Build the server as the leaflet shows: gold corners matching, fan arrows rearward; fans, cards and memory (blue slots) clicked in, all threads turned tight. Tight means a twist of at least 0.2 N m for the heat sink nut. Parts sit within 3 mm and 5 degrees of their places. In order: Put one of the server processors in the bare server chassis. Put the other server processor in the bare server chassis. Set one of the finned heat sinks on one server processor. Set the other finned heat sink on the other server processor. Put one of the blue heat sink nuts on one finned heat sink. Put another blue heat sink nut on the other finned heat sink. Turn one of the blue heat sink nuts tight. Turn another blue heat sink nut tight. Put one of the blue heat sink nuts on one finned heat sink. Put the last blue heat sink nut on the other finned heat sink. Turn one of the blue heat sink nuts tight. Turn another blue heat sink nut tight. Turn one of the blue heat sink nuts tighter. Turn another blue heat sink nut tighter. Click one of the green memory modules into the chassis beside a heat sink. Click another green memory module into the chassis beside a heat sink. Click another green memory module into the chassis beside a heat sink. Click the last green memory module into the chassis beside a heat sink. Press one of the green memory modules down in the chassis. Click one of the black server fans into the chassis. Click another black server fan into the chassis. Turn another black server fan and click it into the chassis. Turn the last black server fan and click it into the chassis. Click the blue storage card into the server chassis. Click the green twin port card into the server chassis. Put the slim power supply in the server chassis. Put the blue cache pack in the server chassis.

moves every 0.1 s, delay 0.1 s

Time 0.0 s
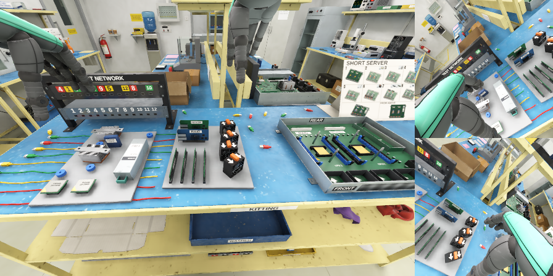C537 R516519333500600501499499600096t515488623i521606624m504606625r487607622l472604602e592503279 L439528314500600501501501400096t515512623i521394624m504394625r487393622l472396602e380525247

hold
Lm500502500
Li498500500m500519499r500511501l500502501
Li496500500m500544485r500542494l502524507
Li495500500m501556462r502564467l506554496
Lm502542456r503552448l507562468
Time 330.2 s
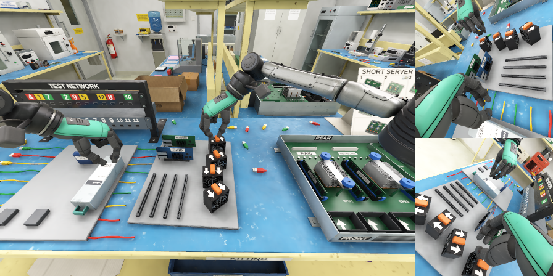C537 R508574350500600500401500483010t515535624i524559625m506559625r490540566l479539560e582529292 L436574321500600500424501435009t515466624i524441625m507441625r490460566l479461559e376535234

hold
hold
hold
hold
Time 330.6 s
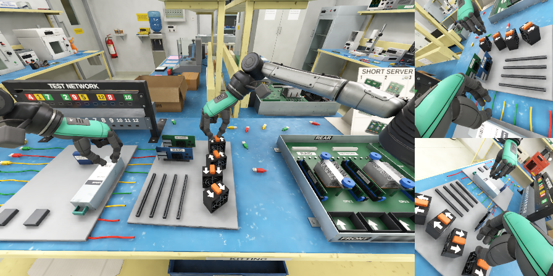C538 R508574350500600500401500483010t515535624i524559625m506559625r490540566l479539560e582529291 L436574321500600500424501435009t515466624i524441625m507441625r490460566l479461559e376535234

R503501513t500495500i500504500m500504500
R505503526t500492500i500508500m500507500
R506504531i500507500m500507500
R505504527
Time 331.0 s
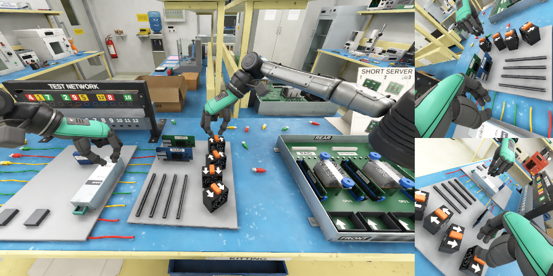C537 R509575355500600500401500483017t515531624i524563625m506563625r490540566l479539560e577530293 L436574321500600500424500435009t515466624i524441625m507441625r490460566l479461559e376535234

R503502516
hold
hold
hold
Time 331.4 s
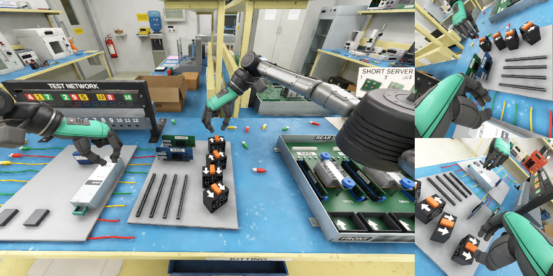C538 R511576362500600499401500483025t515527624i524567625m506567625r490540566l479539560e568532295 L436574321500600500424500435009t515466624i524441625m507441625r490460566l479461559e376535234

R501507499
R501514499
R501519499501501500500
R500519499
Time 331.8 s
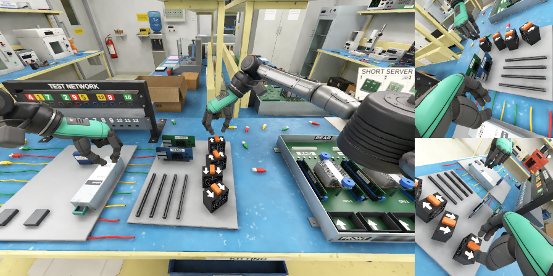C537 R511579362500600500401500483025t515527624i524567625m506567625r490540566l479539560e569533295 L436574321500600500424501435009t515466624i524441625m507441625r490460566l479461559e376535234

R500517499
R500512500e500502500
R500506500
hold
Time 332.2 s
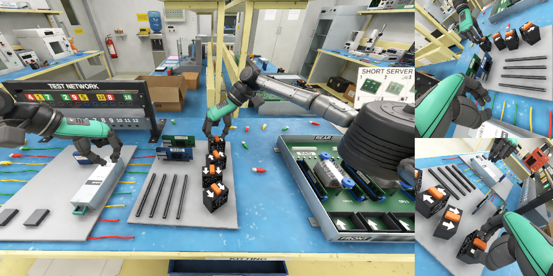C538 R511586362500600501401500484025t515527624i524567625m506567625r490540566l479539560e570536295 L436574321500600500424500435009t515466624i524441625m507441625r490460566l479461559e376535234

Rt499500500
hold
Rt499503500i500497500m500498500 L499500503t500503500i500497500m500496500
Rt500505500i500495500m500495500 L494500514500503500500t500508500i500492500m500492500
Ri500495500 L488500529500507500500
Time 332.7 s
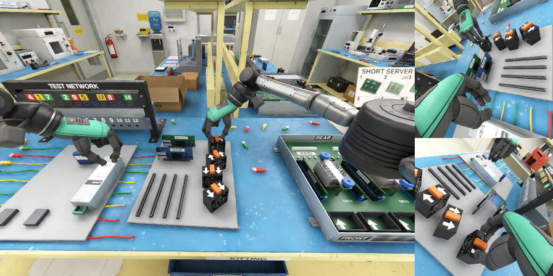C537 R511585362500600501401500484025t515527624i524566625m506567625r490540566l479539560e570535295 L436574321500600500424501435010t515466624i524440625m507440625r490460566l479461559e376535234

Rt500505500i500495500m500495500 L482501544500510500500
Rt500505500i500494500m500495500 L478502553500511501500
Rt500505500i500499500m500499500 L477501556500512501500
Rt500506500m500501500 L478501554500512501500e527499552
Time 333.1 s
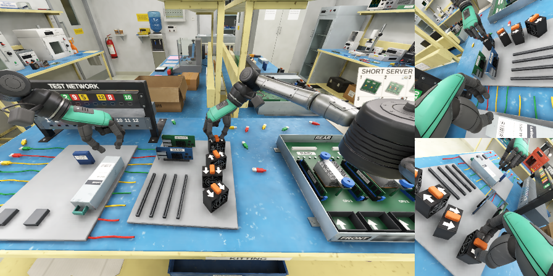C537 R511585362500600501401500484016t515530625i524561626m506561626r490540566l479539560e570535295 L429574337500600500416500445025t515473624i524433625m507433625r490460566l479461559e380536248

Rt500506500 L482501545500510501500
R501500500t500507500 L486500533501507501500
R500492499t499508499 L492500518501504501500
R500479499t500508499
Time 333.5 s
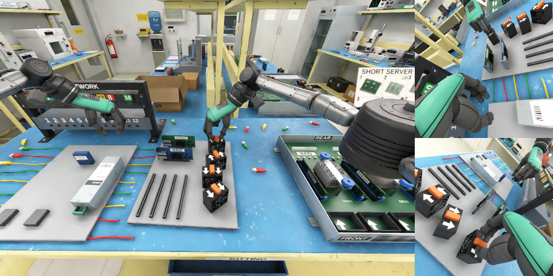C537 R511585362500600501401500484013t515535625i524562626m506563626r490540566l479539560e570535295 L421575355500600499409500458025t515473624i524433625m507433625r490460566l479461559e390536267

R501460499t501512496i499492498m500494498r500500499l500500499 L499498501
R504448497t503521492i498487496m499488495r500500497l501500497
R517451487t504529486i497483493m499483492 L500499499
R533462476i497484494m499485493r500500497e546482486
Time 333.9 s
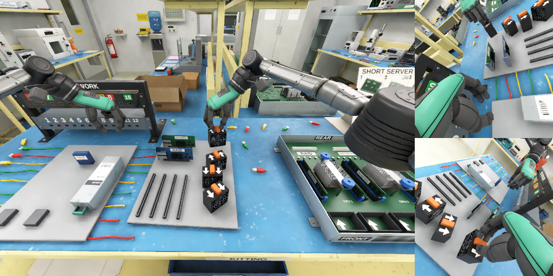C537 R512572362500600501401500484009t515538625i524561626m506563626r490540565l479539559e571530294 L420574357500600500409500460025t515473624i524433625m507433625r490460566l479461559e392536268

R546479467t504530486i497483494m499484493r500500497l501500497e562488476
R552490463r500500497e563495470
R554497461r500500497e559501466
R553497461m500485493r500500497l500500498e552503464
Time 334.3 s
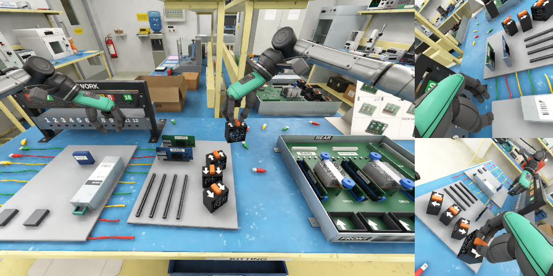C538 R528561350500600501401500484008t515538625i525560626m505561625r490540561l480539555e593524286 L420574357500600500409500459025t515473624i524433625m507433625r490460566l479461559e392536268

R553498460e547505461
R553497460e542504458
R553497461r499501498l500501499
R551497463
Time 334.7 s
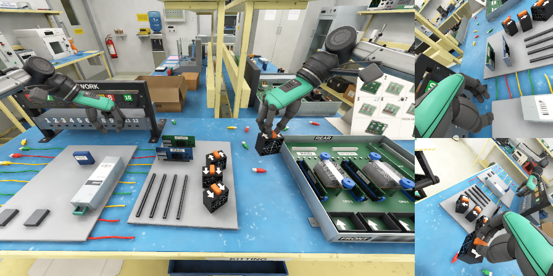C537 R550560335500600501401500484008t515538625i525560626m506561625r491540559l479539553e614526270 L420575357500600500409500459025t515473624i524433625m507433625r490460566l479461559e392536268

R543499469
R532499476i496484494r500501499l500501499
R517499487
R506500495
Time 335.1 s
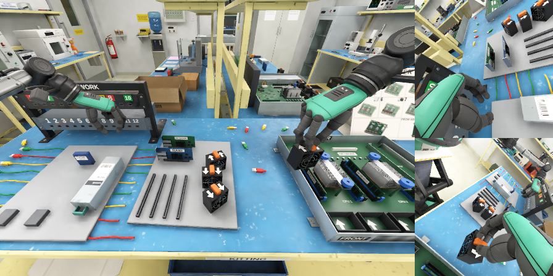C537 R568560322500600501401500484008t515538625i525560626m506561625r490541557l479540552e624529255 L420575357500600500409500459025t515473624i524433625m507433625r490460566l479461559e392536269

Rt505530486r500501499l500501499
hold
hold
Rr500502499 B499496500
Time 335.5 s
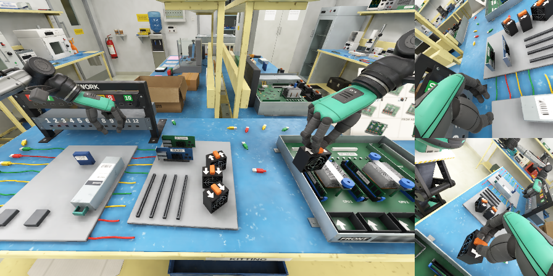C537 R570560321500600501401500484008t515538625i524561626m506561625r490542556l478542551e625530253 L420575357500600500409500459025t515473624i524433625m507433625r490460566l479461559e392536268

B498490500
B497481500
B496474500
B494466500
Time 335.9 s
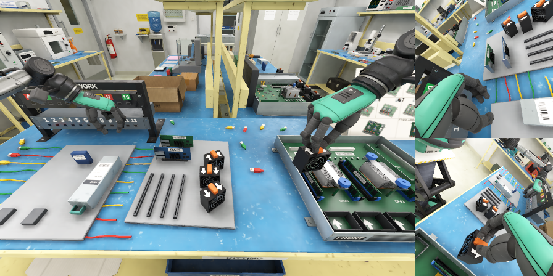C537 R570560321500600500401500484008t515538625i524561626m506561625r490543556l478542551e626530253 L421575357500600500409500459025t515473624i524433625m507433625r490460566l479461559e393536268

B493460500
R501499499 B492454500
B491450500
B490446500
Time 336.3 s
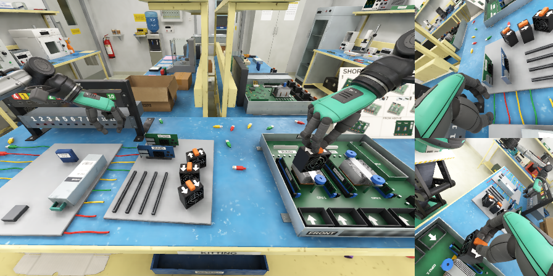C537 R570560321500600500401500484008t515538625i524561626m506561625r490543556l478542551e625530254 L420575357500600500409500459025t515473624i524433625m507433625r490460566l479461559e392536268

B490443500
B490440500
B490439500
B490439500
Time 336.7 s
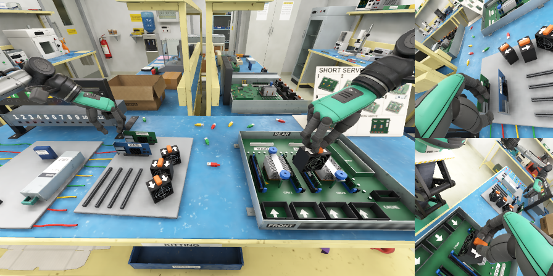C537 R570560321500600500401500484008t515538625i524561626m506561625r490543556l478542551e625530254 L420575357500600500409500459025t515473624i524433625m507433625r490460566l479461559e392536269

B490441500
B490443500
B490447500
B491451500
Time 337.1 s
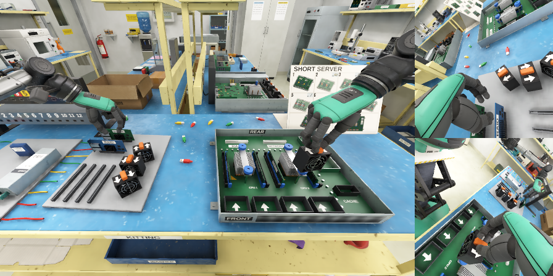C537 R570560321500600500401500484008t515538625i524561626m506561625r490543556l478542551e624530253 L420575357500600500409500459025t515473624i524433625m507433625r490460566l479461559e391536268

B492456500
B494461500
B495468500
B496475500
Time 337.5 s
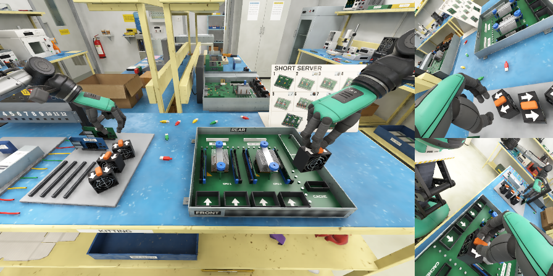C537 R570560321500600501401500484008t515538625i524561626m506561625r490543556l478542551e624530254 L420575357499600500409500459025t515473624i524433625m507433625r490460566l479461559e391536269

B497483500
B498490500
hold
hold
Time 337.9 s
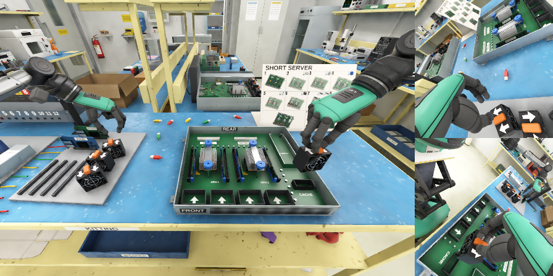C537 R570560321500600501401500484008t515538625i524561626m506561625r490543556l478542551e624530254 L420575357499600500409499459025t515473624i524433625m507433625r490460566l479461559e391536269

hold
hold
hold
hold
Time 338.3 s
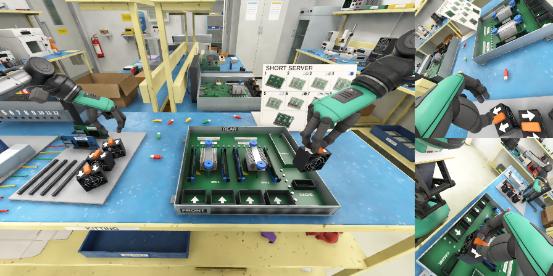C537 R570560321500600500401500484008t515538625i524561626m506561625r490543556l478542551e625530253 L420575357500600500409500459025t515473624i524433625m507433625r490460566l479461559e392536268

hold
hold
L488502500
L478504500
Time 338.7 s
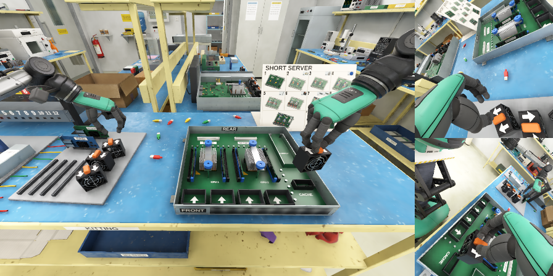C537 R570560321500600500401500484008t515538625i524561626m506561625r490543556l478542551e625530254 L420575357500600500409500459025t515473624i524433625m507433625r490460566l479461559e392536268

L482504500
hold
hold
L500499499
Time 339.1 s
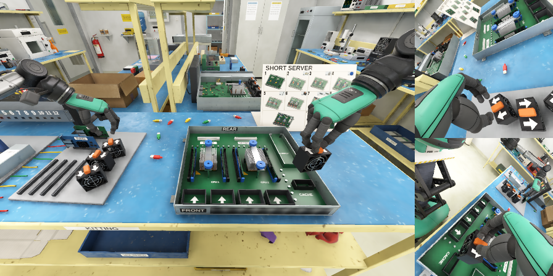C537 R570560321500600500401500484008t515538625i524561626m506561625r490543556l478542551e625530254 L414576358500600500409500459025t515473624i524433625m507433625r490460566l479461559e392537268

L500500499
L501506498
L503513496
L504517496
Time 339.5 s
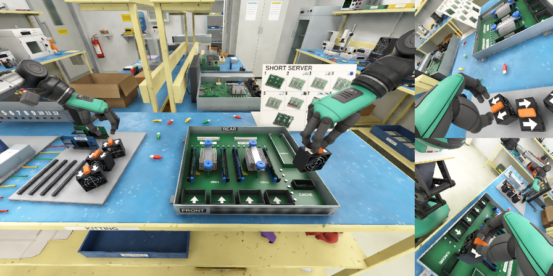C537 R570560321500600500401500484008t515538625i524561626m506561625r490543556l478542551e625530254 L415577357500600500409500459025t515473624i524433625m507433625r490460566l479461559e391537268

L503517496
L501515498
L500511499
L500506499
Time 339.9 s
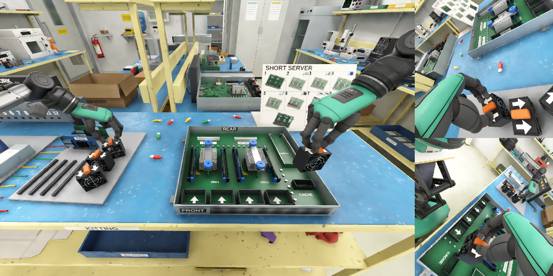C537 R570560321500600500401500484008t515538625i524561626m506561625r490543556l478542551e625530254 L416584356500600500409500459025t515473624i524433625m507433625r490460566l479461559e390540266

L500502499
hold
hold
R484501495500502500500 Lt500495500i500504500m500505500
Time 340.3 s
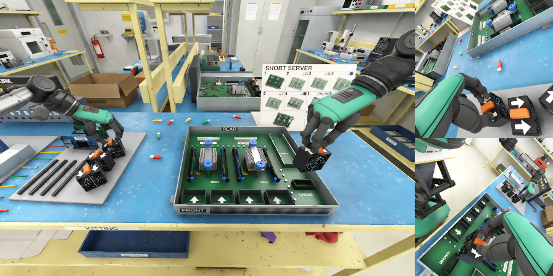C537 R570560321500600501401500484008t515538625i524561626m506561625r490543556l478542551e625530254 L416585356500600500409500459025t515473624i524433625m507433625r490460566l479461559e390541266

R468503490500505500500
R452504486500507500500
R444505484499508501500 Lt501495500i500504500m500505500
R441508482499509501500e496496508 Li500504500m500505500
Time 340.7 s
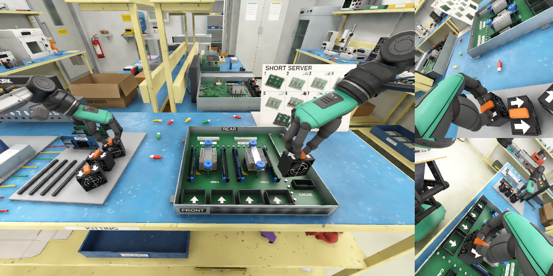C537 R555561317500600500400500491008t515538625i524561626m506561625r490543556l478542551e624530254 L416585356500600500409500459018t514470624i524437625m507438625r490460566l479461559e390541266

R444512483500509501500t504530486i497483493 Lt501495500m500505500
R456524487500507501500 Lt500494500i500504501m499500500
R471536491500504501500 L500500500t500494500i500504501
R487535495 L500492500t500499500i500503500
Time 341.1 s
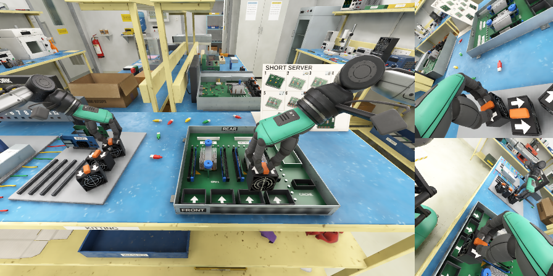C537 R535569310500600499400500502008t515538625i524560626m506561625r490543556l478542551e622529258 L416585356500600500409500459012t515467625i524440626m506440626r490460566l479461559e390540266

R496526498 L500480500t501489496i499505497m500507497r500500499
R500513500 L501462500t503478491i498510495m500513495r500500497l500500498e501485502
L505451497500501499500t504470487i497513494m499515493e502482503
L519454489500503499500r500500497l501500497e498483496
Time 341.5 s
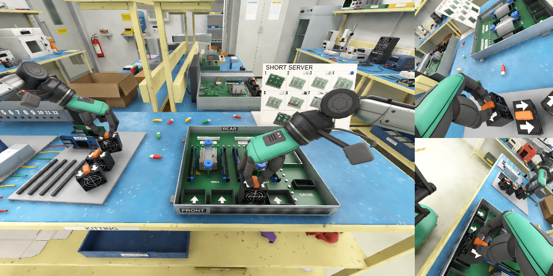C538 R533578309499600500400499502008t515538625i524560626m506561625r490543556l478542551e622532259 L416574356500600500409500459009t515465624i524442625m507441625r490460564l479461558e390538266

L534467479500505500500r500500497
L545482472500507500500t503473488l501499498
L550492469500508500500r500500497l500500498
L553499468499508499500
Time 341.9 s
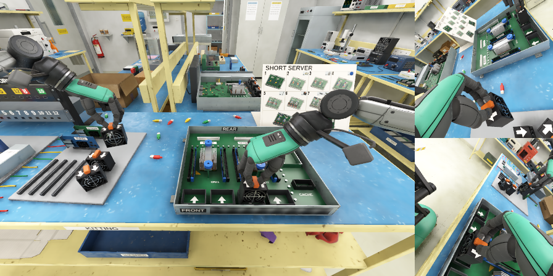C537 R533578310499600500400499502008t515538625i524560626m506561625r490543556l478542551e622532259 L430563347500600501406500467008t515465624i523442625m505442625r490460561l479460555e388533264

R500500500 L553500467499508499500i498514495r500500497l500500498
L553499467500508499500
L553499467500507499500e501496501
L553499467500508499500r500499498l500499498
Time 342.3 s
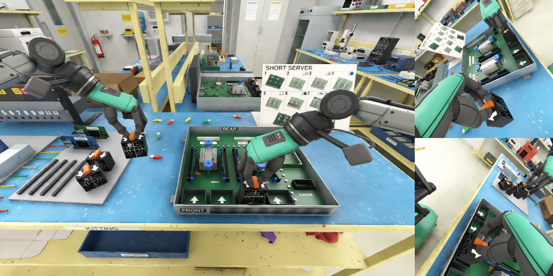C537 R533579310499600500400499502008t515538625i524560626m506561625r490543556l478542551e622532259 L452563334500600501402500478008t515465624i523441625m505442625r490460558l479460553e387534261

L553499467500508499500
L553500468499508499500
L553500468499508499500t502473489i498515494r499499499l500499499
L553501468500508500500e513496517
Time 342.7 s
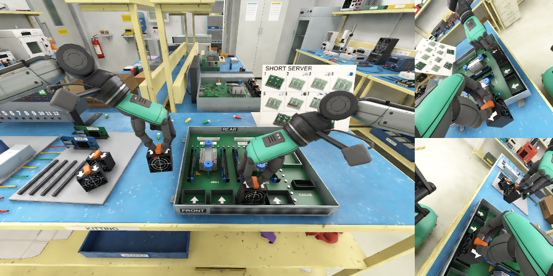C537 R533579310499600500400499502008t515538625i524560626m506561625r490543556l478542551e622533259 L474563321500600500401500489008t515465624i524441625m505442625r490459557l479459551e389534265

L550505469500507500500e515497518
L537520476500505499500t502473488i496514494r500498499e512502513
L523532484500504499500
L510534492
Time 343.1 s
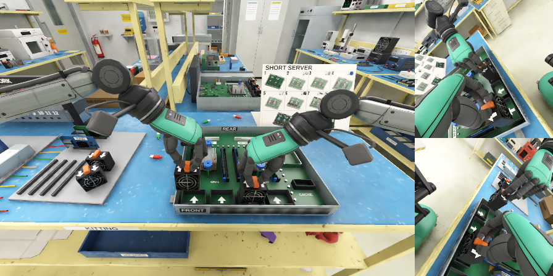C537 R533579310499600500400499502008t515538625i524560626m506561625r490543556l478542551e622533259 L492569309500600500400500498008t514465624i524442625m505442625r490457556l478459551e394533272

L503525497
L500513500
hold
hold
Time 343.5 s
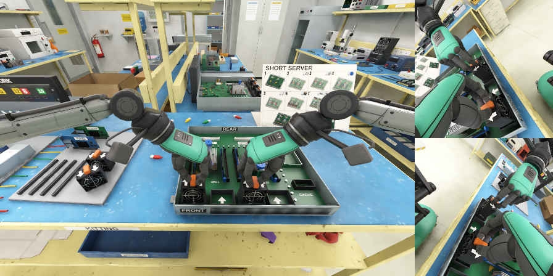C537 R533579310499600500400499502008t515538625i524560626m506561625r490543556l478542551e622533259 L494578308500600500400500499008t514465624i522442625m505442625r490457556l478459551e395537273

hold
R501501500 L498502499503500499500
R502503501 L497504498506500497500
R502505501 L498505497505500497500
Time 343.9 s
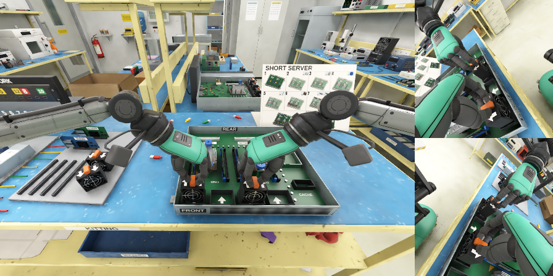C537 R533579310499600500400499502008t515538625i524560626m506561625r490543556l478542551e622533259 L493579308501600503400501499008t514465624i522442625m505442625r490457556l478459551e395537272

R501506500 L499506498
R501506500 L500506499501500500500
R500504500 L500505500
R500502500 L500502499
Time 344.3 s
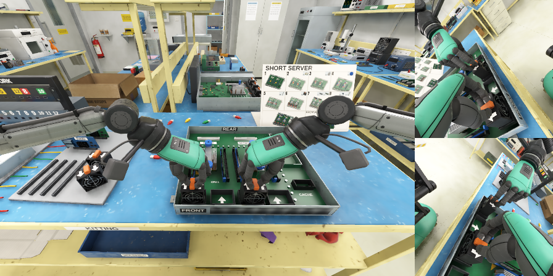C537 R534582310499600500400499502008t515538625i524560626m506561625r490543556l478542551e622533259 L493581308503600507400503499008t514465624i522442625m505442625r490457556l478459551e393538270

hold
hold
hold
R500503500 L500504500
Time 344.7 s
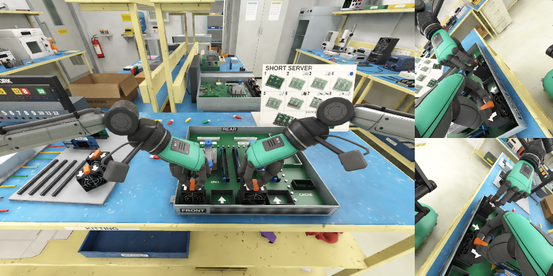C537 R534582310499600500400499502008t515538625i524560626m506561625r490543556l478542551e622534259 L493582308503600507400503499008t514465624i522442625m505442625r490457556l478459551e393539270

R500507500 L500508500
R500510500 L500510500
R500509499 L500510500
R500509499 L500510499
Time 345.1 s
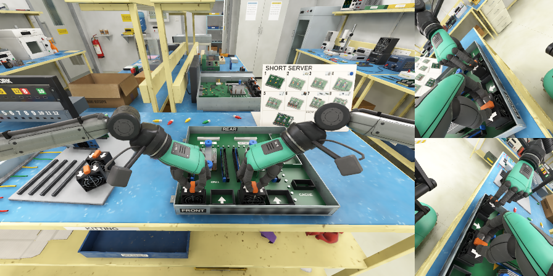C537 R534585310499600500400499502008t515538625i524560626m506561625r490543556l478542551e622534259 L493585308503600507400503499008t514465624i522442625m505442625r490457556l478459551e393540270

R500511499 L499512499
R500515500 L499516500
R500517500498500500500i497484494 L499519501t505472489i499513495m501514494
R500518500 L500519501
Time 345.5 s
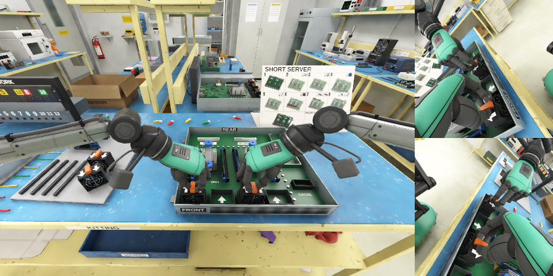C537 R534586312499600501400499503008t514538625i524560626m506561625r490543556l478542551e622535260 L493586309504600508400504498008t513465624i522442625m505442625r490457556l478459551e393541271

R500517500
R500513501e500499500 L499515499
R500509501e500499500 L499510499
R500504500 L499505499
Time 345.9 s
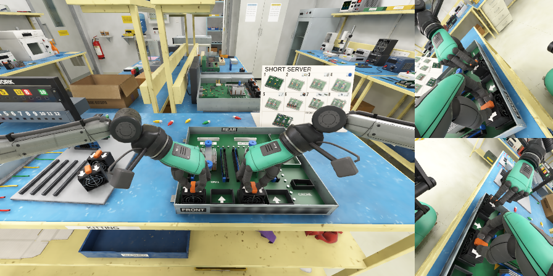C537 R533586311500600500400500503008t514538625i523560626m506561625r490543556l478542551e622535260 L493585309503600508400503498008t514465624i524442625m507442625r490457556l478459551e393541271

R500499500 L499501499
R500497500 L500499499
R500496500500500500500 L500497498
hold
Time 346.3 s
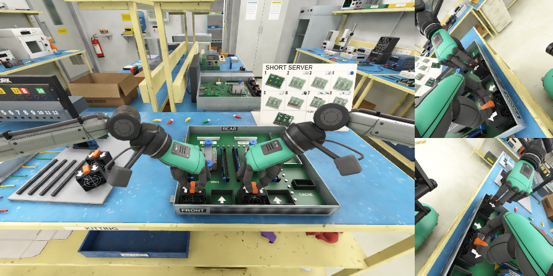C538 R533585310499600499400499502008t514538625i523560626m506561625r490543556l478542551e622534259 L493584308503600507400503499008t515465624i524442625m508442626r490457556l478459551e393540269

R500496500
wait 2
Rt502516494i499492497m500493497 Lt501486495i499507498m499507497
Rt499500500i500499500m500499500 Lt500500499i500501500m500501500
Rt500499500i500501500m500501500 Lt500501500i500499500m500499500
R500497499t500499500i500501500m500501500 Lt500501500i500498500m500498500
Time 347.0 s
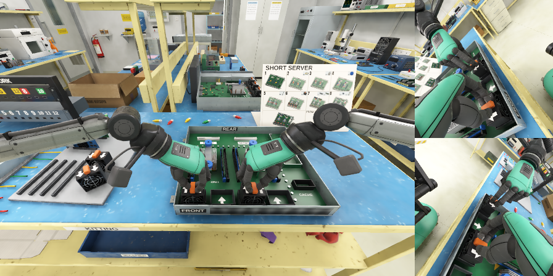C537 R533585310499600499400499502010t515537625i523561626m506562626r490543556l478542551e622534259 L493585308503600507400503499010t515466624i524441626m508441626r490457556l478459551e393540269

Rt500499499i500502499m500502499 L499499499t500501500i500498499m500498499
Rt500498500i500503500m500503500 Lt500502500i500497500m500497500
Rt500491500i500506500m500506500r500498504l500499503 Lt500505500i500495500m500495500r500502504l500500502
Rt501493500i500503500m500504500 Lm499496500l500501503
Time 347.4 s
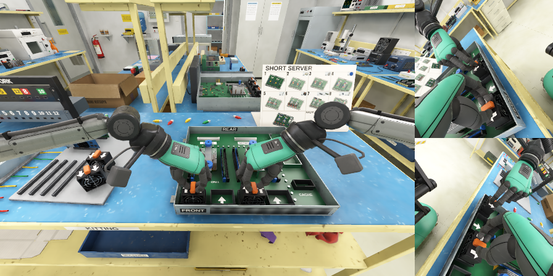C537 R534584310499600499400499503014t514535625i523564626m506564625r490543556l478542551e622534259 L493584308503600507400503499014t515468625i524438625m508438626r490457556l478459551e393540270

Ri500500499m500500499r500498507l501498506 Lr500502507l501502506
Ri500498500r500500504l500499503 Lr500500504l500501503
Rr500500504 Lr500500504
Rl500500502 Lr500500502l500500502
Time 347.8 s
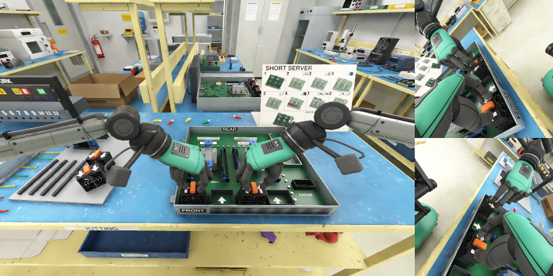C537 R534584310499600499400499503023t515528625i523566625m506567625r490541562l478540556e622534259 L493584308503600507400503499023t515472625i524434626m507434626r490459562l478460556e393540269

R500496500r500500502 L500494500r500500502
R500487500r500500502 L500483500r500500502e499491500
R508481502500504500500l501500502 L494479503500493500500l500500502
R522480507500512500500r500499501 L483483507500481500500r500501501
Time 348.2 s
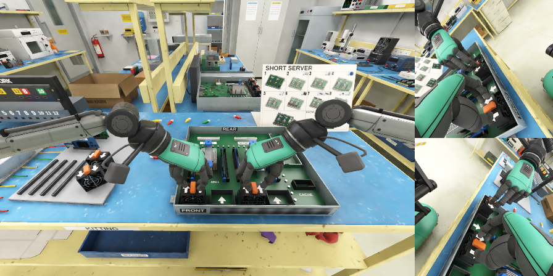C537 R534582310499600499400499503023t515528625i523565626m506566625r490541564l478540558e622533259 L493581308503600507400503499023t515472625i524434626m507434626r490459564l478460558e393539269

R536485511500520499500 L474491510499471500500i499501500r500501501l501500501
R546490514500526499500r500499501 L470496511499467500500l501500501
R552495516501528499500 L469499512499465500500
R553496517501529499500 L469499513499465500500
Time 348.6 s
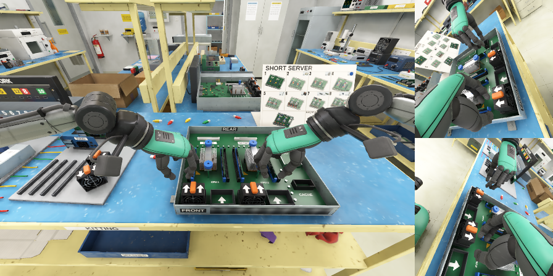C537 R547576315500600499404500528023t515528625i523565626m506566625r490540566l479540559e627533249 L484577312501600507407503464023t515472625i524435626m507434626r490460566l479460559e387536262

R547497514500525499500 L469499514499465500500
R537498511500520499500 L468500513499465501500e494495487
R524499508500513499500 L468500513499464501500
L468500513499464500500
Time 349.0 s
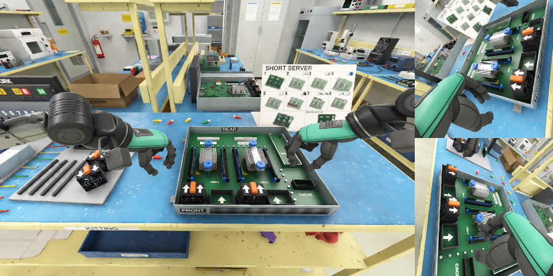C537 R566575321500600500420500560023t515528625i523565626m506566625r490540566l479540559e631535237 L470577317498600505436503423022t515472625i523435626m507434626r490460566l479460560e382535254

L469500513499465500500
R499499500500500500500 L469500514499465500500
L469500514499465500500
L468500513499464500500
